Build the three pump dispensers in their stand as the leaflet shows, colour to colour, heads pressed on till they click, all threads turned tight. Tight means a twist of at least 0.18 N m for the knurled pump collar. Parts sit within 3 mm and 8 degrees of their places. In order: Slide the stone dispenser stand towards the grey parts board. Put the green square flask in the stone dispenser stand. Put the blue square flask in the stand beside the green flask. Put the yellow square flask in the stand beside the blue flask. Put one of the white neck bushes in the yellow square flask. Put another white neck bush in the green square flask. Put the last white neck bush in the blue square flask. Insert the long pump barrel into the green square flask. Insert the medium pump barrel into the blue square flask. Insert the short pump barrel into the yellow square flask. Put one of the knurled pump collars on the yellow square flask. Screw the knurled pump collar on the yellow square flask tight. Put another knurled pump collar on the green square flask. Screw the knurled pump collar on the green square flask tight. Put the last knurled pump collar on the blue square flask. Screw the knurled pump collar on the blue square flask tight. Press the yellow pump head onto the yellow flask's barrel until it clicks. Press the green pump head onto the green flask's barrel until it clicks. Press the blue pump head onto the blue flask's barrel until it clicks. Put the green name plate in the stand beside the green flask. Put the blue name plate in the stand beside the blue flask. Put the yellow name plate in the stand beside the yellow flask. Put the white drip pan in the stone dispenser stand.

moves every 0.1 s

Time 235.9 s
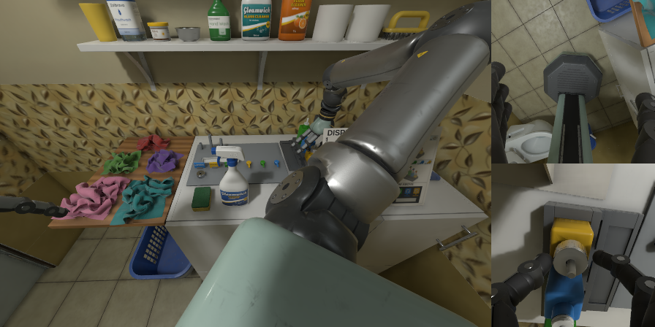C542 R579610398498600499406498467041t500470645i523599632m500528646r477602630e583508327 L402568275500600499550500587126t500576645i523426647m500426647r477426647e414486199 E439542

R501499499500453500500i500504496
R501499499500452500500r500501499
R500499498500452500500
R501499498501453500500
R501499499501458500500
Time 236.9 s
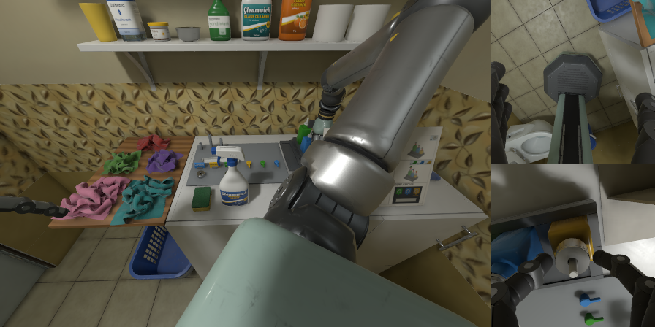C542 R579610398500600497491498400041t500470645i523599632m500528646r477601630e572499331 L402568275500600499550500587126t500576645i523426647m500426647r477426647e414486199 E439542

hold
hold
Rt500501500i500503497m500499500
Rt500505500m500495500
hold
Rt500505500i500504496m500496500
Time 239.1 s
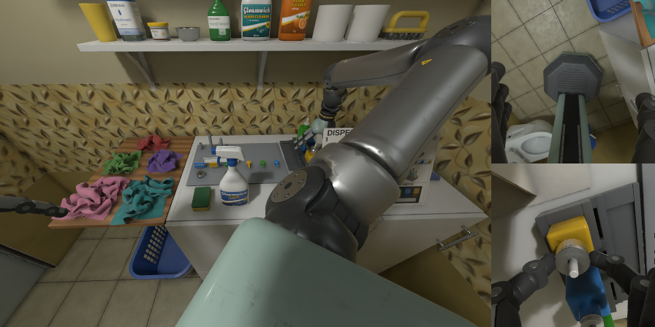C542 R579611398498600500404498527030t500475644i523585642m500522646r477587641e586511327 L402568275500600499550500587126t500576645i523426647m500426647r477426647e414486199 E439542

R501500499500547500500
R500500499500542500500
R500500498500534500500
R500500498500520501500
hold
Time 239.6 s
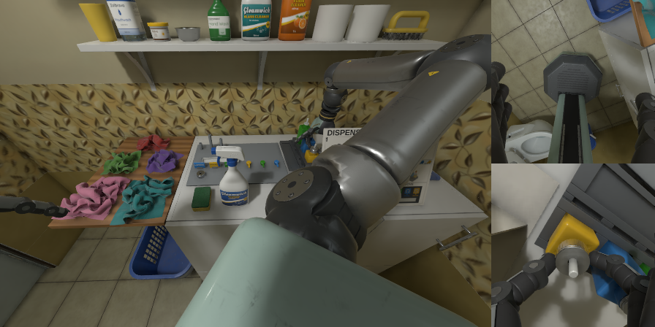C542 R579611398498600501436498577030t500475644i523585642m500522646r477587641e590517326 L402568275500600499550500587126t500576645i523426647m500426647r477426647e414486199 E439542

hold
R500500499t500506499m500490498r500501499
Rt500502499m500497499r500501500
Rt500499500m500501500
hold
Rt500499500m500501500
Rt500499500r500499501
Rt500497500m500503500r500498502
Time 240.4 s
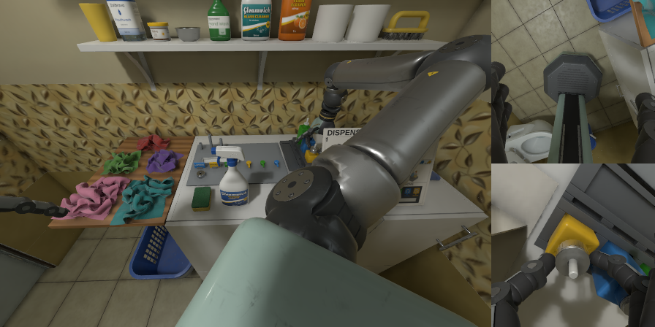C542 R579611398498600501435498576034t500473644i523585642m500524646r477587641e590517326 L402568275500600499550500587126t500576645i523426647m500426647r477426647e414486199 E439542

Rt500497500r500499501
Rm500502500r500501500
Rt500499500i500507496m500502500r500507495
R501498498500498500500i500510493r500507495
R500498498500486500500r500512491
R500497499500472499500i500508494
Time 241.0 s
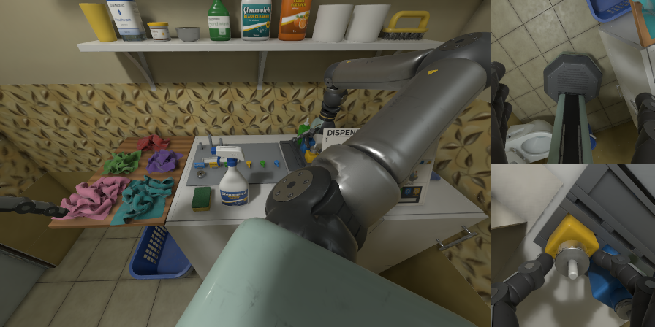C542 R579611398498600500425498566040t500470645i523594636m500528646r477593637e589516326 L402568275500600499550500587126t500576645i523426647m500426647r477426647e413486199 E439542

R500498498500461499500i500509493r500507494
R500498498500454500500r500504497
R501499498501453500500i500505496r500504497
R501499498501453500500
R501499498500451500500r500504496
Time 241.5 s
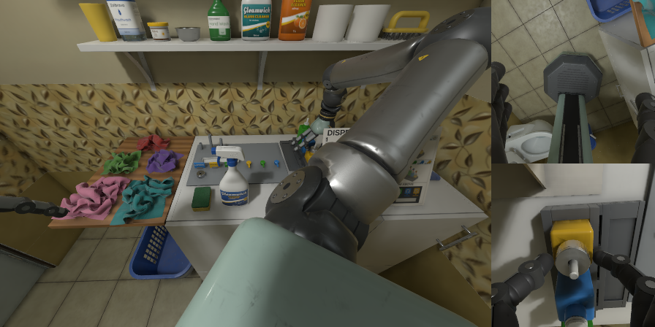C542 R579611398499600499401499485040t500470645i523602630m500528646r477600632e584509327 L402568275500600499550500587126t500576645i523426647m500426647r477426647e414486199 E439542

R501499498500452500500i500501499r500504497
R501499498500452500500
R501499498500452500500
R500499499501452500500i500502498
R500499499501452500500
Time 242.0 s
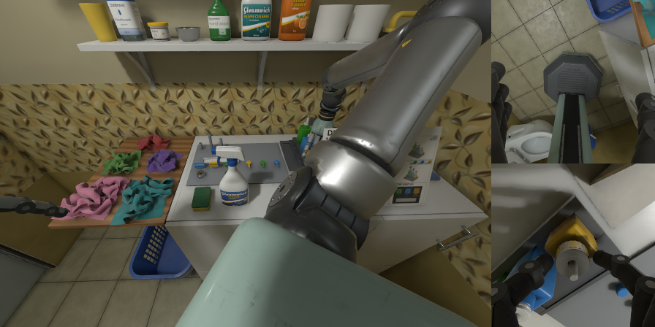C542 R579611398500600498452499412040t500470645i523601631m500528646r477602629e577502329 L402568275500600499550501587126t500576645i523426647m500426647r477426647e414486199 E439542

R501499499500458500500
R501499499500466500500
R501499499501480500500
hold
hold
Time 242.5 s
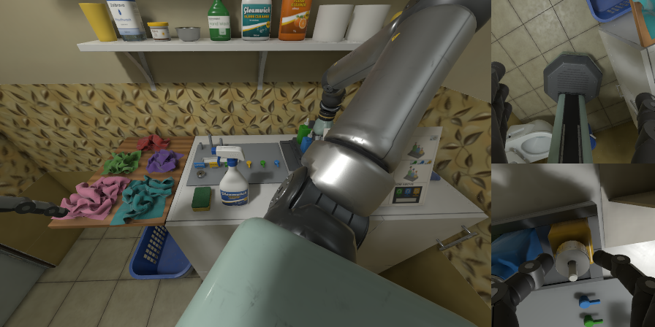C542 R580611398501600499492499400040t500470645i523601631m500528646r477602629e572499330 L402568275500600499550500587126t500576645i523426647m500426647r477426647e414486199 E439542

Rt500501500i500502498m500499500
Rt500504500m500496500
hold
Rt500504500i500502498m500496500
Rt500504500m500496500
Rt500504500m500496500
Rt500501500m500499500
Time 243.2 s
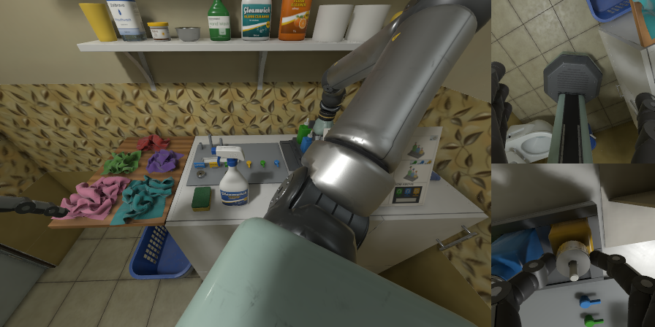C542 R580611398501600499492499400032t500475645i523600631m500524646r477602629e572499330 L402568275500600499550500587126t500576645i523426647m500426647r477426647e414486199 E439542

Rt500503499i500501499m500494498r500498502
Rt500506498i500498502m500489496r500494505
Rt500508498i500494504m500487496
R500499498500502500500t500508498i500493505r500494505
R500499498499514501500i500494505r500494505
R500499498499529501500t500509498i500493504r500493505
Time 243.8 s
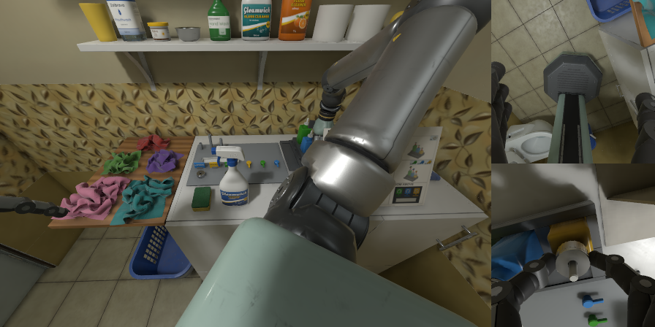C542 R580611398500600498483498402029t500475645i523593637m500522646r477595635e573500330 L402568275500600499550500587126t500576645i523426647m500426647r477426647e414486199 E439542

R500500498500539501500i500493504r500493505
R500500498500545501500i500493504
R500499497500548500500i500493504r500495503
R499499498499548500500i500493504r500497502
R499499498499548500500
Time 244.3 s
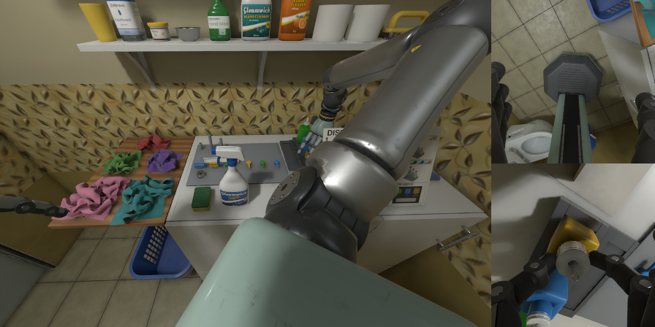C542 R579611397498600499415498447029t500476645i523582643m500522646r477587641e581506328 L402568275500600499550500587126t500576645i523426647m500426647r477426647e414486199 E439542

R499500499500549500500i500496502r500498501
R499500499500548500500
R499499498500548501500
R499499498500548501500r500498501
R499499499500547500500
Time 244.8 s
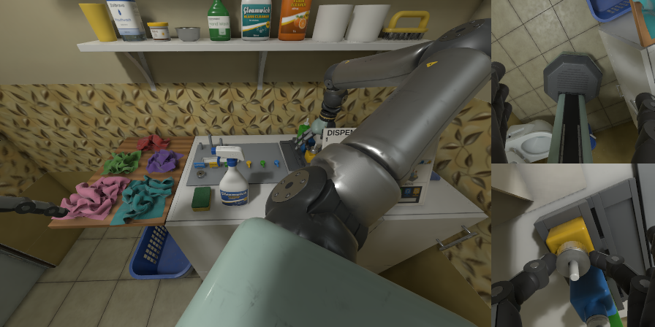C542 R579611397498600501406498535029t500476645i523579645m500522646r477585642e588513326 L402568275500600499550500587126t500576645i523426647m500426647r477426647e413486199 E439542

R499499500500542500500
R499500499500534501500
R500499499500520500500i500499500r500498501
R500499499500507500500
hold
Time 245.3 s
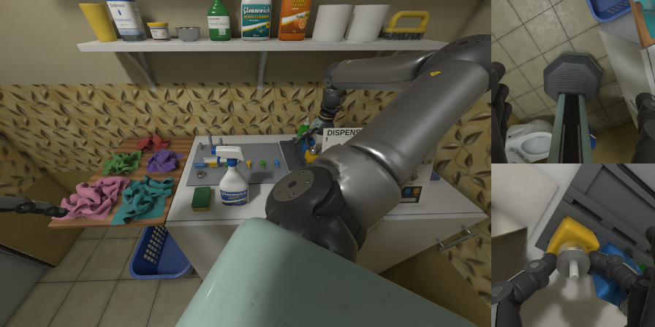C542 R578611398499600501436498577029t500476645i523578645m500522646r477583643e590517326 L402568275500600499550500587126t500576645i523426647m500426647r477426647e413486199 E439542

hold
Rt500506498m500491497
Rt500502499m500497499
Rt500499500m500501500
hold
Rt500499500
Rt500499500m500501500
R501499498t500497500m500503500
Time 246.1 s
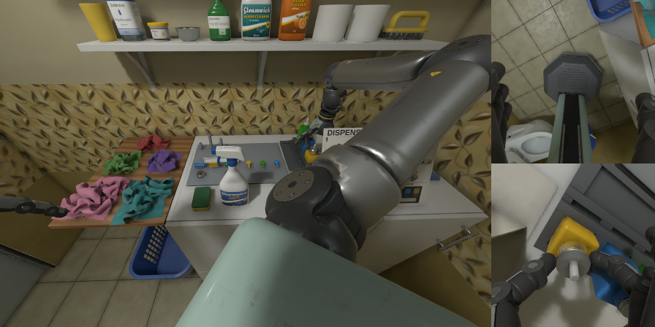C542 R578611398499600502435498576033t500474645i523578645m500524646r477582644e590517326 L402568275500600499550500587126t500576645i523426647m500426647r477426647e414486199 E439542

Rt500496500m500504500
Rm500503500
Rt500498500i500508496r500507496
R500499499500498500500i500516491r500512492
R500498499500486500500i500517490r500516489
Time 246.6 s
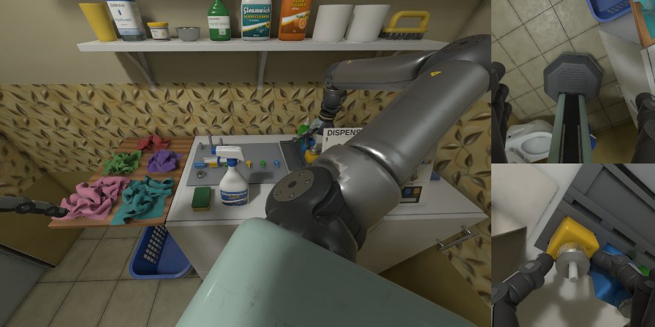C542 R578611398498600501432498574040t500470645i523588640m500528646r477590639e590517326 L402568275500600499550500587126t500576645i523426647m500426647r477426647e414486199 E439542

R501497498500472500500i500515490
R501497498500461500500i500510492r500509493
R501499498500455500500i500507494m500501500r500505495
R501500499501453500500r500504497
R501499499501452500500
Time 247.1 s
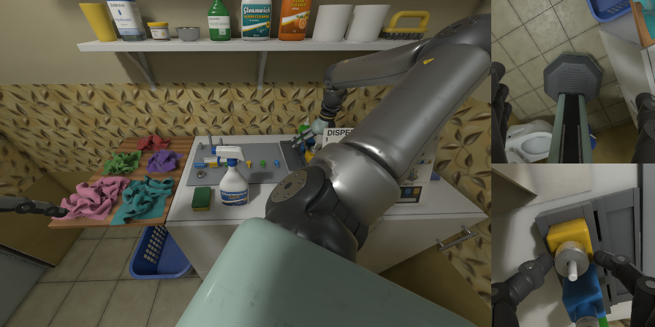C542 R579611398498600500400498504041t500470645i523601630m500528646r477602629e586511326 L402568275500600499550500587126t500576645i523426647m500426647r477426647e414486199 E439542

R501499499500452500500
R501499498500451500500i500501499
R501499499501452500500
R501498499501452500500
R500499499500451500500
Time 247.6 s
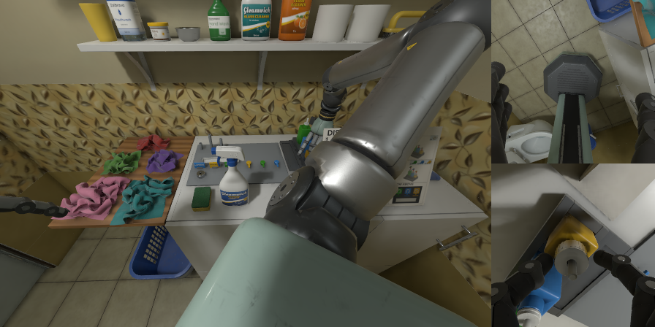C542 R579611398499600498437498422041t500470645i523602629m500529646r477602630e579504329 L402568275500600499550500587126t500576645i523426647m500426647r477426647e414486199 E439542

R501499499500453500500
R501499499501458500500
R501499498501465500500
R500499498500481500500
R500499499500494500500
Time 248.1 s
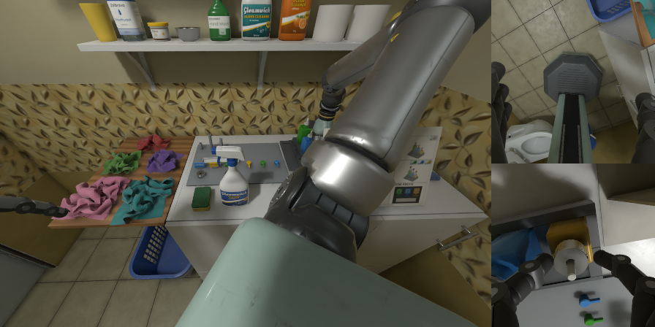C542 R579611398500600497492497400041t500470645i523602629m500529646r477602630e572499331 L402568275500600499550500587126t500576645i523426647m500426647r477426647e414486199 E439542

hold
R501499498
Rt500501500m500499500
Rt500505500m500495500
hold
Rt500505500m500495500
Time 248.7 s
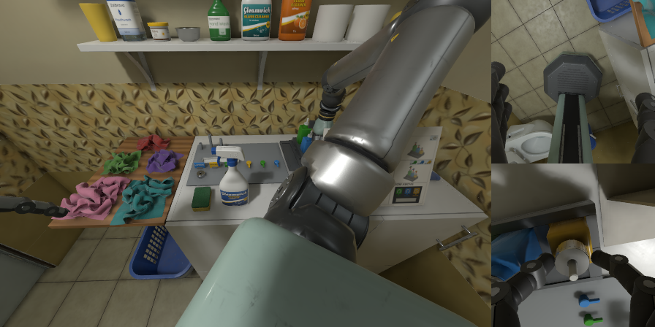C542 R579611398500600497491497400035t500473645i523602629m500525646r477602630e572499330 L402568275500600499550500587126t500576645i523426647m500426647r477426647e414486199 E439542

Rt500505500m500496500
Rt500501500m500498500
Rt500504499i500499501m500493498r500499500
Rt500507498i500497503m500488497r500496503
R500499499500502500500t500508497i500494505m500487496r500493506
R500500499501514500500t500510497i500494505m500487496r500494505
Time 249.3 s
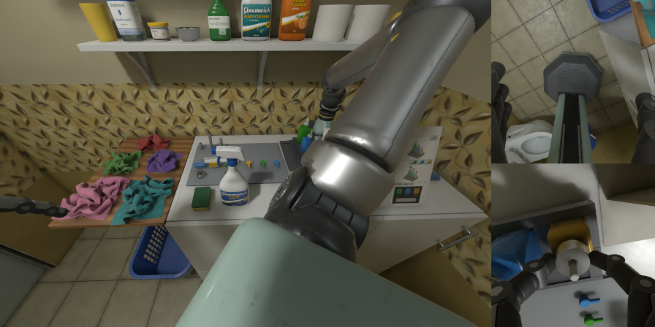C542 R579611398500600497490497401030t500475645i523600631m500523646r477595635e572499331 L402568275500600499550500587126t500576645i523426647m500426647r477426647e414486199 E439542

R500500499501528500500i500494505m500487496r500495503
R500500498500539500500i500494505r500496503
R500500499500545500500i500493505r500497502
R499500499500547500500i500493504r500495503
R499500499500548500500i500493504r500498501
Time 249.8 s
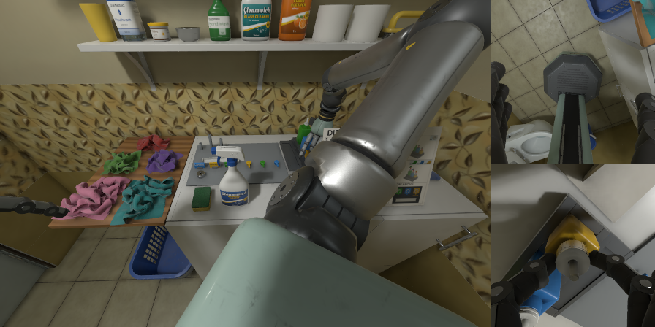C542 R579611398499600499426499433030t500475645i523590639m500522646r477589640e579504329 L402568275500600499550500587126t500576645i523426647m500426647r477426647e414486199 E439542

R499500499500548501500i500493504r500498501
R500500499500549501500i500493504r500497502
R500500499500548500500i500493504r500496502
R500500499499548500500
R500500499499549500500i500496502
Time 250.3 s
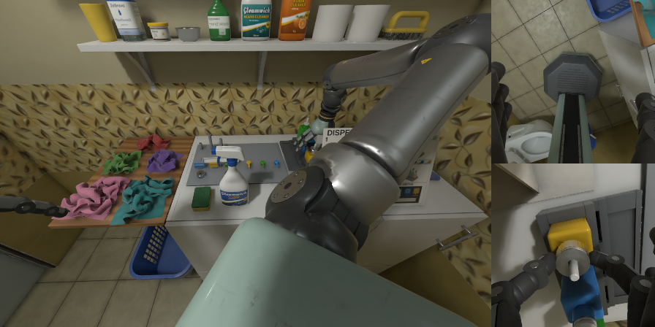C542 R579611398498600500402498518030t500475645i523580644m500523646r477584643e586512327 L402568275500600499550500587126t500576645i523426647m500426647r477426647e414486199 E439542

R500500499500547500500r500497501
R500499499500542500500
R500499499500535500500r500497501
R500500500500520500500r500497501
hold
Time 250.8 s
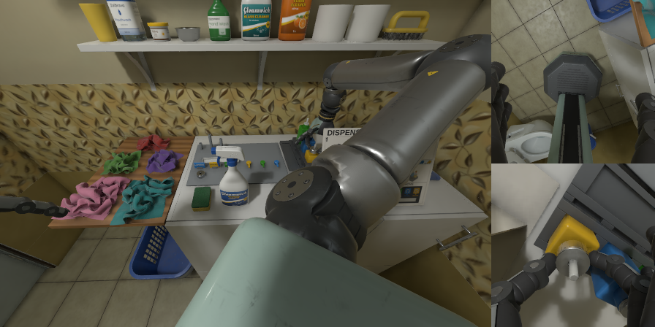C542 R579611398499600501435499576030t500475645i523578645m500522646r477579644e590517327 L402568275500600499550500587126t500576645i523426647m500426647r477426647e414486199 E439542

hold
R500499499501500500500t500507498m500491497
Rt500502499m500497499
Rt500499500m500501500r500501500
hold
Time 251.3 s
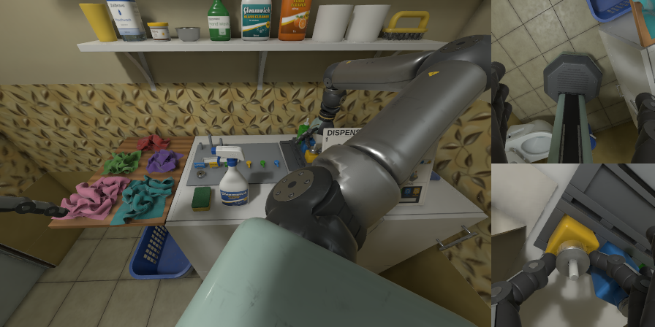C542 R579611398499600501436498576031t500475645i523578645m500523646r477578645e590517326 L402568275500600499550500587126t500576645i523426647m500426647r477426647e414486199 E439542

Rt500499500m500501500
Rt500499500m500501500
Rt500497500m500503500r500499500
Rt500496500
hold
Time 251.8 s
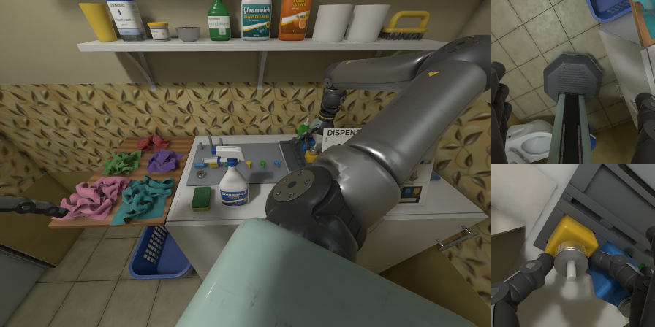C542 R579611398499600501435498576038t500471645i523578645m500527646r477579644e590517326 L402568275500600499550500587126t500576645i523426647m500426647r477426647e414486199 E439542

Rt500499500
R500499498500498500500
R501498498500485500500
R501497498500469500500i500509495m500501500r500509495
R501498498500457500500i500514492r500514493
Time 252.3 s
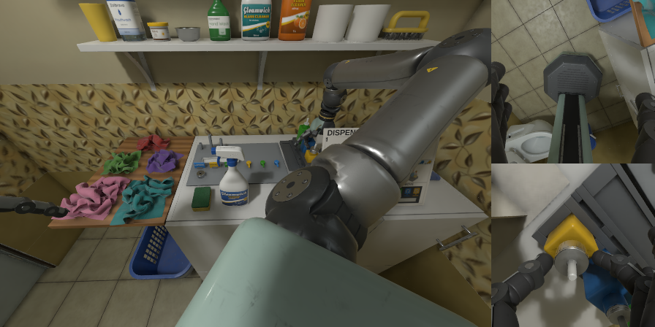C542 R579611398498600501415498552040t500470645i523582643m500527646r477583642e589515326 L402568275500600499550500587126t500576645i523426647m500426647r477426647e414486199 E439542

R500499498500451500500i500519488m500501500r500514492
R500499498500448500500i500515490r500514490
R501499498500447500500i500510492r500510492
R501499498501448500500i500506495r500508494
R501499498501447500500
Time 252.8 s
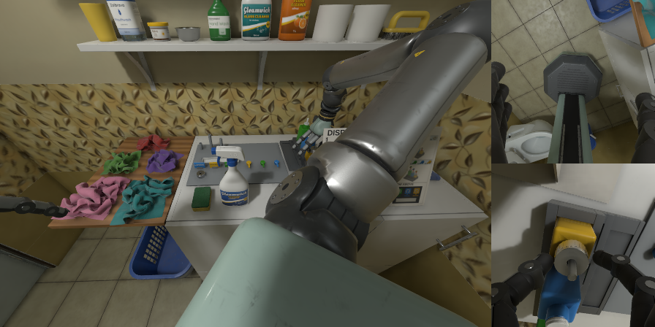C542 R579611398499600499410498457040t500470645i523601630m500528646r477602630e582507328 L402568275500600499550501587126t500576645i523426647m500426647r477426647e414486199 E439542

R501499498500448500500r500502498
R501499499500450500500
R501499499501455500500
R501499498501463500500r500504497
R501499498500479500500r500504496
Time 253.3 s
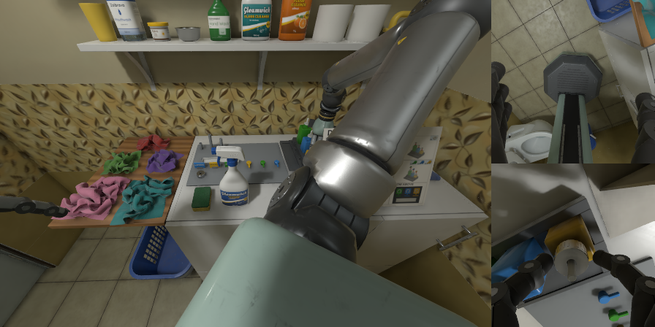C542 R579611398500600498470498405040t500470645i523603629m500528646r477601631e575501330 L402568275500600499550501587126t500576645i523426647m500426647r477426647e414486199 E439542

R500499499500493500500
R500499499r500501499
hold
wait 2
Rt500503500m500497500
Rt500505500m500495500
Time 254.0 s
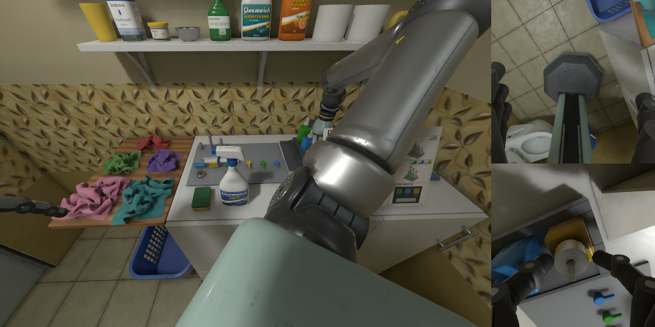C542 R579611398500600498472498404040t500470645i523603629m500528646r477603629e574500330 L402568275500600499550500587126t500576645i523426647m500426647r477426647e414486199 E439542

hold
Rt500505500m500496500
Rt500499500m500495500
Rt500502499m500496499r500499501
Rt500506498i500496503m500492497r500496504
Rt500510497i500494505m500488496r500494505
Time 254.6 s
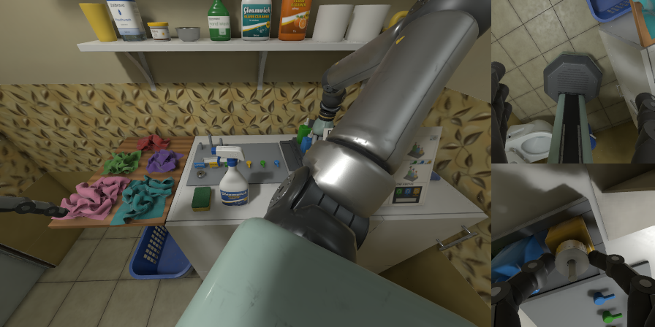C542 R579611398500600498472498404031t500474645i523602630m500522646r477602630e574500330 L402568275500600499550500587126t500576645i523426647m500426647r477426647e414486199 E439542

R500499499500507500500i500494505r500494505
R500500499500520500500i500494505r500494505
R500501499500532500500i500494505r500494505
R500500498500541500500i500493505r500493505e516515498
R500500498500542500500i500493504
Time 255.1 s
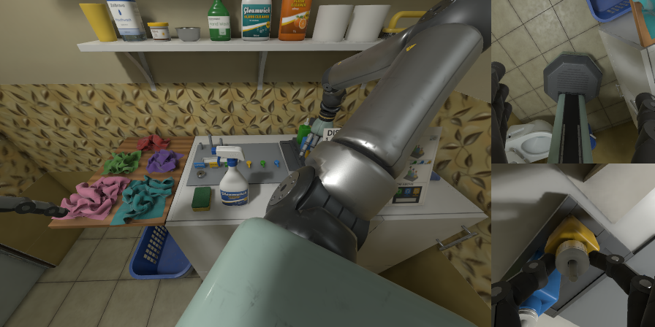C542 R579611398499600499427498431030t500475644i523591639m500522646r477591639e579504329 L402568275500600499550500587126t500576645i523426647m500426647r477426647e414486199 E439542

R500500499500538501500
R500500499500526500500i500494503r500496502
R500500498500512500500i500493504r500496503
Rt500508498i500493504r500495503
Ri500494503
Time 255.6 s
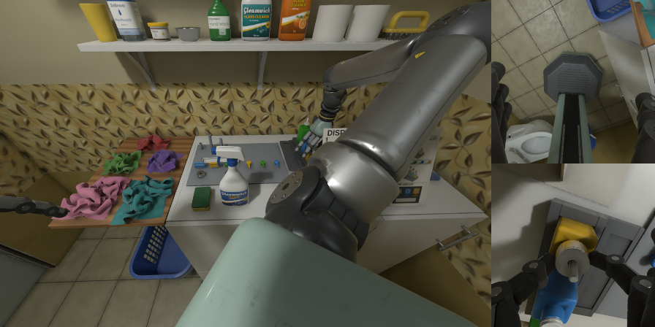C542 R579612398498600499409498458030t500475644i523581644m500522646r477585642e583508328 L402568275500600499550500587126t500576645i523426647m500426647r477426647e414486199 E439542

Rr500500499
Rt500514496i500500499m500480493r500502499
Rt500522492i500501499m500469486r500500499
R500499499500502500500t500523492i500501500m500468485r500497501
R500499499500507500500t500523491i500499501m500467484r500498501
R500500499500511500500t500520493i500498501m500471487r500495502
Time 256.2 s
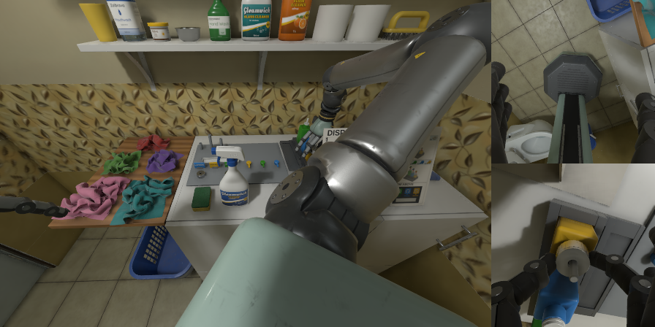C542 R579612398498600499408498460028t500476644i523580644m500521646r477583643e583508328 L402568275500600499550500587126t500576645i523426647m500426647r477426647e414486199 E439542

R500499499500514500500t500514496i500496501m500479493r500494503
R499499499500516500500t500511497m500483495r500495502
R499500499500516500500t500510497m500485495r500497501
R500500498500516500500t500511497i500501500m500483494
R500500498500516500500t500514496m500479493
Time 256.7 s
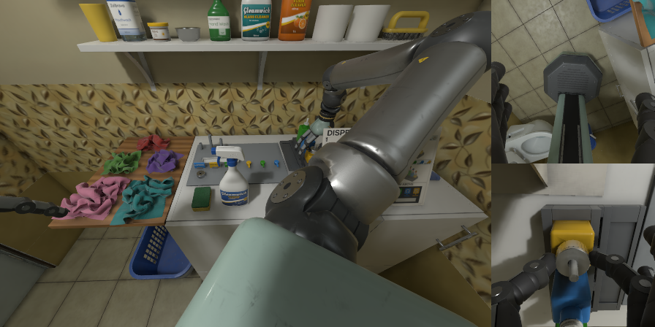C542 R579612398498600499400498490029t500475644i523576645m500522646r477577645e585510328 L402568275500600499550500587126t500576645i523426647m500426647r477426647e414486199 E439542

R500500499500517500500t500516495m500476491r500501500
R500500499500517500500t500519493m500473488
R500500499500516501500t500521492m500470486
R500500499500516501500t500523491m500468484
R500500499500514500500
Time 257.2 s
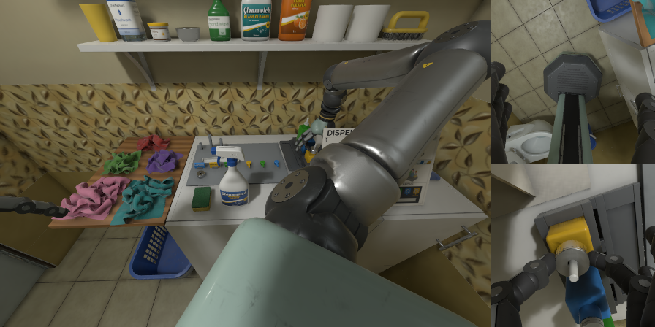C542 R579612398498600500402498518028t500476644i523577645m500521646r477578645e587513327 L402568275500600499550500587126t500576645i523426647m500426647r477426647e414486199 E439542

R500499499500497500500
Rm500468485
hold
hold
hold
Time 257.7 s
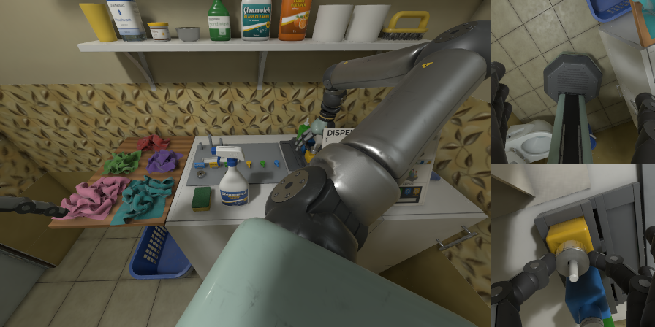C542 R579612398498600500402498519028t500476644i523577645m500521646r477578645e587513327 L402568275500600499550500587126t500576645i523426647m500426647r477426647e414486199 E439542

R501499499501504500500t500520493i500499501m500472488r500498500
R500499499501508500500t500513496i500496502m500481493r500496501
R500499499500511501500t500511497i500497501m500484495r500498501
R500500499500512501500t500514496i500499500m500480493
R500500498500512500500t500516495i500502499m500477491r500502500
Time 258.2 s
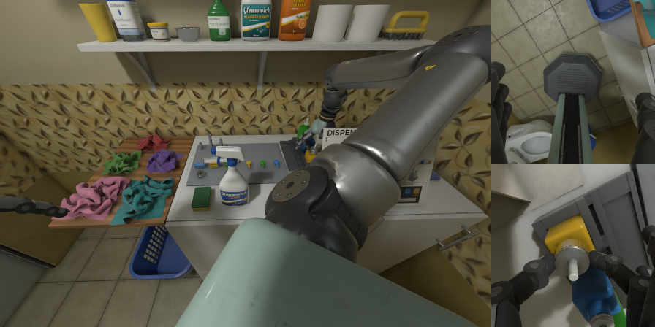C542 R579612398497600501406497534028t500475644i523575646m500521646r477575646e588514327 L402568275500600499550500587126t500576645i523426647m500426647r477426647e413486199 E439542

R500499498500510500500t500519494m500474489r500502499
R500500498500506500500t500521492i500502499m500471487
Rt500523491m500468485
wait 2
Rt500512496m500483494
Rt500499500m500499500
Rm500501500
